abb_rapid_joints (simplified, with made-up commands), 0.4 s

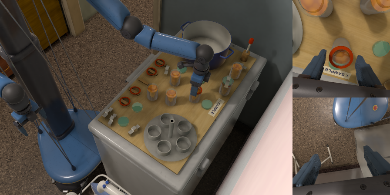R joints 0 -44 139 0 -95 0, 174 -216 953, 0 0 -100, 0 100 0, 94. L joints 14 39 51 0 -91 -4, 639 358 956, 0 0 -100, -17 99 0, 64. Torso joints 807. Base. Camera 922 -406 2000, -34 46 -82, 81 59 -1
T_ROB_R: MoveAbsJ [0.0,-44.1,139.3,0.0,-95.2,0.0], v10, fine, tool0;
T_ROB_R: g_MoveTo 94.0;
T_ROB_L: MoveAbsJ [14.3,39.3,51.3,0.0,-90.6,-4.4], v10, fine, tool0;
T_ROB_L: g_MoveTo 64.0;
Set_torso [806.6];
Set_base [0.0,0.0,0.0];

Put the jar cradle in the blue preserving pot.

T_ROB_R: MoveAbsJ [0.3,-44.1,139.3,0.0,-95.2,-0.3], v10, fine, tool0;
T_ROB_L: MoveAbsJ [12.8,37.3,59.2,0.0,-95.3,-3.6], v80, fine, tool0;
Set_base [0.1,0.0,0.0];
